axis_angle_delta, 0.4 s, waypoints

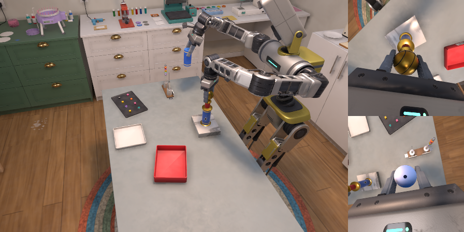R 441 -351 1110, 43 -2 -90, -5 -100 0, 44. L 429 -29 1007, 0 0 -100, 75 67 0, 51. Base. Camera 906 974 1787, -21 -74 -64, -96 28 0

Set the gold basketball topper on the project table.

right position: 0.0 0.0 0.0; gripper: 3.4
left position: 0.1 0.0 0.2; rotation: 0.00 0.00 1.00 51.0; gripper: 4.1
base: 0.0 0.0 0.0
